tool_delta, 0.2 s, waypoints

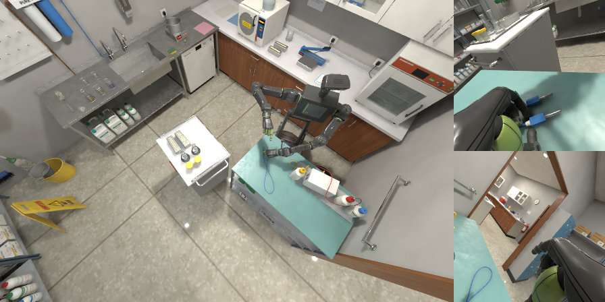R 335 1186 654, 3 83 -56, 5 -56 -83, 72, tips 15 -12 123, 15 106 123, 7 43 74, -10 40 66, -21 39 60. L 398 1512 646, -5 97 25, 100 5 1, 11, tips 18 -28 107, 18 -65 108, 6 -43 74, -10 -40 66, -21 -39 60. Base. Camera 1513, 0 91 40, 100 -1 0

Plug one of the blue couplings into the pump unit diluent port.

R500500499500500500499t500500500i500499500m500500500r500500499l501500499 L499500506500500500500t500500500i500500500m500500500r500500500l501500500 B500500500
